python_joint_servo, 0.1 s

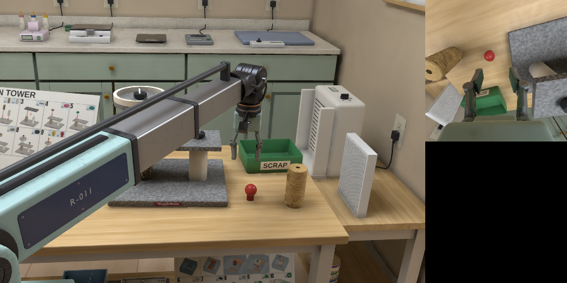R joints 38 94 181 182 0 -94 -23, 698 -505 862, 0 -1 -100, 25 97 -1, 53. Torso joints 543. Base. Camera -460 -279 1405, 91 -10 -39, -10 -99 3
arm.servo_j([0.661, 1.640, 0.181, 0.182, -0.004, -1.634, -0.406])
arm.gripper.move(0.053)
torso.move(0.543)
base.move(0.000, 0.000, 0.000)

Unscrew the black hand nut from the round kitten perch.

arm.servo_j([0.629, 1.714, 0.180, 0.181, 0.000, -1.711, -0.093])
